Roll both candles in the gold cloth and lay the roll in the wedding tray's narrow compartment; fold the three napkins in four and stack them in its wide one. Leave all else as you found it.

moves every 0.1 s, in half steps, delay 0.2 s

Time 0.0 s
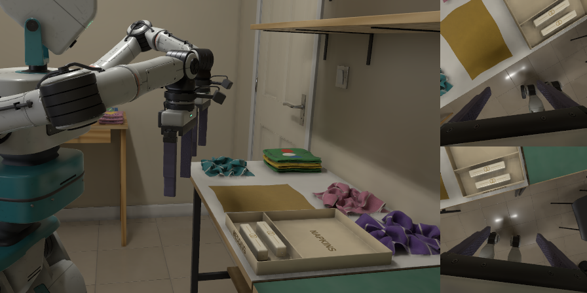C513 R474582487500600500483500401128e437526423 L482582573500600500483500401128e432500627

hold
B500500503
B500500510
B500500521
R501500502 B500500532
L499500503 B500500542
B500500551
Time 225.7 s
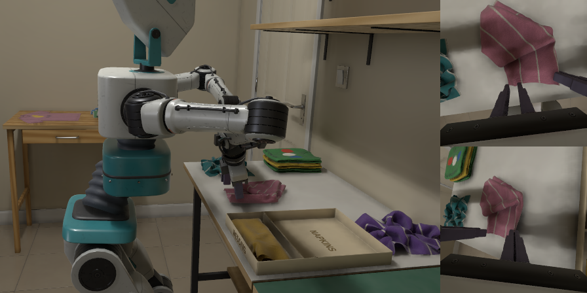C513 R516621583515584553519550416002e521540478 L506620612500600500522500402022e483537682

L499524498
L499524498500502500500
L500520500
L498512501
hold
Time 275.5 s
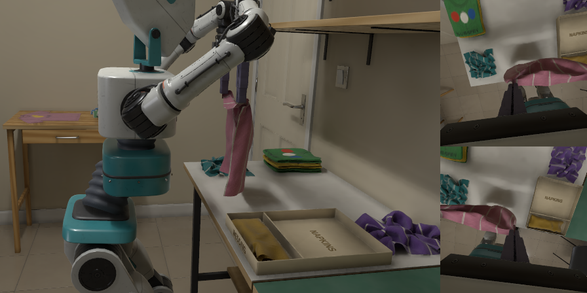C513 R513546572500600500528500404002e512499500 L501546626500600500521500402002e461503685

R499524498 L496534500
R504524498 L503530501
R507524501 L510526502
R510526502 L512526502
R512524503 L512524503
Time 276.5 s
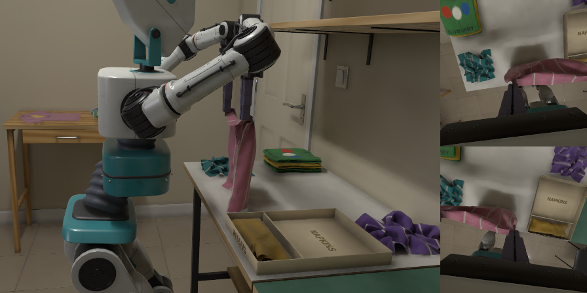C513 R517557573500600500528500404002e515504499 L505560627500600500521500402002e464509687

R527508506 L526508504
R527512506 L527512506
R527514506 L527514506
R525516507 L527514506
R527514506 L527516506
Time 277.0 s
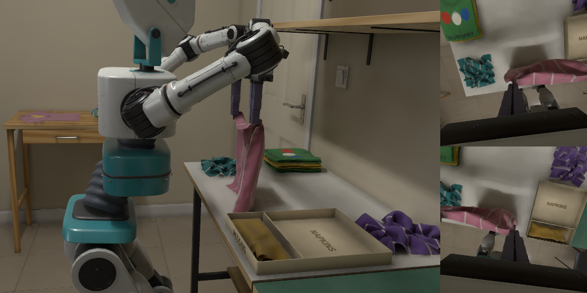C513 R524560574500600500528500404002e517506500 L512563628500600500521500402002e466510686

R526516504 L527516506
R527518506 L527516506
R529524507501500497500 L529524507
R534532507 L534532507501500497500
R536534508500500496500 L535534506500500496500
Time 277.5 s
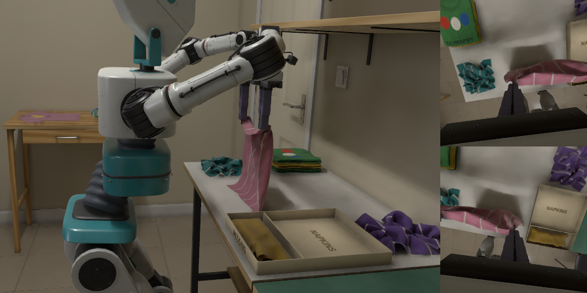C513 R531564576500600500528500404002e519509502 L519567630500600500521500402002e470513685

R536536508 L535534506
R536536508501500497500e506512508 L536536508501500497500e513510494
R535536506501500497500 L536536508500500496500
R535534506500500496500 L535534506500500496500
R536536508 L536534508
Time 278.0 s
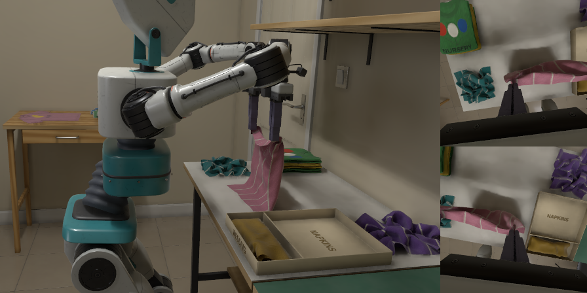C513 R541574578502600501528500404002e522514505 L529577632502600500521500402002e474517684

R536536508501500497500 L536534508501500497500
R534534507503500497500 L534532507
R519520505 L519520505501500497500
R507506501 L507506501
hold
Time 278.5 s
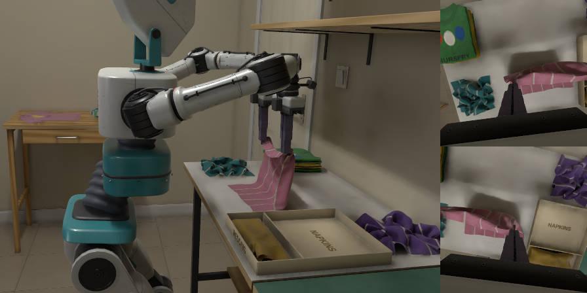C513 R550583580504600501528500404002e524519507 L538586634504600501521500402002e478521682

hold
hold
hold
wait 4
R498496494498486501500 L498496494
R495490489496470502500 L496494486499500503500
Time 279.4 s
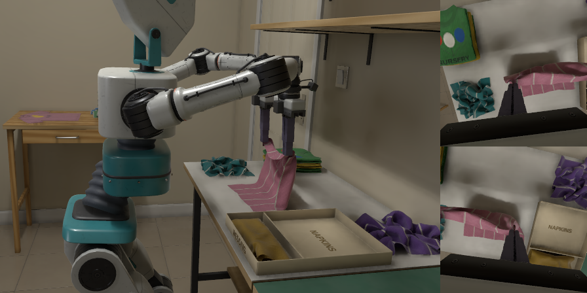C513 R551584580505600502528500404002e524519507 L539587634505600501521500402002e479522682

R495488485497464503500 L497492482
R495490485499466503500 L497492484499500503500
R495490485499466503500 L495492485499500503500
R494490485497464503500 L495492485499500503500
R494490487497464503500 L495492485499500503500
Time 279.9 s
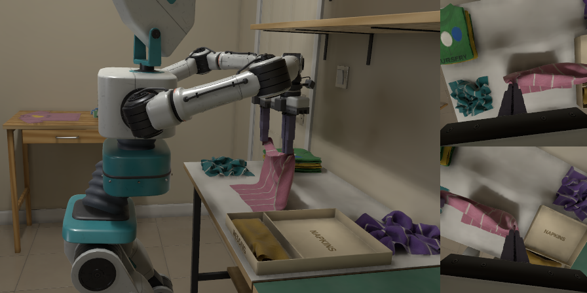C513 R550582577503600501550500413002e524520505 L539585631504600501521500402002e480521680

R496490486498466501500 L497492484499500503500
R496488486498466501500 L497492484499500503500
R496488486499468503500 L495492485499500503500
R497494493499480503500
L499498498
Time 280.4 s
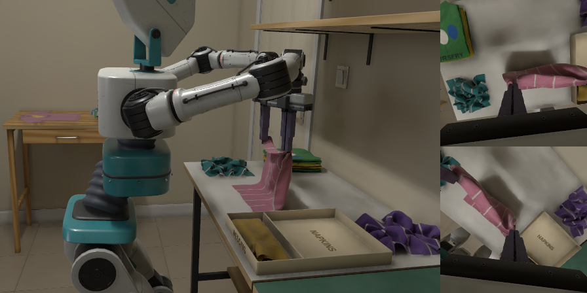C513 R549579573501600500576499434002e524520503 L538583627501600500521500402002e482520678

R500500500 L500500500
hold
hold
hold
hold
R491488495e493486494 L487486495e495486498
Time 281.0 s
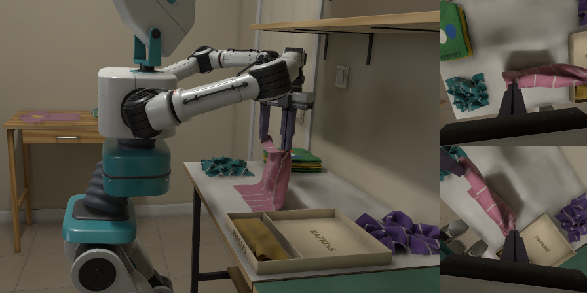C513 R549578572500600500581500441002e524521502 L537582626500600500521499402002e482520677

R481474491 L476474489e489478500
R473468488500502500500 L470466487
R476470489 L470468487501500502500
R477472488500502500500 L471470489
R476470489500504500500 L470468487
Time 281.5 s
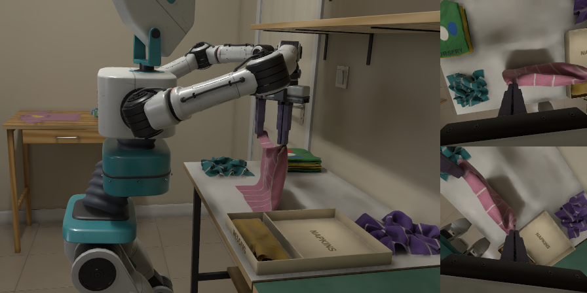C513 R545573570500600500580500441002e523517500 L532577623501600500521500402002e480516677

R476470489 L470466487
R480474489 L473470488
R500498491 L487484484500494500500
R521524493 L503498481500488500500
R534538492 L511504480501486502500
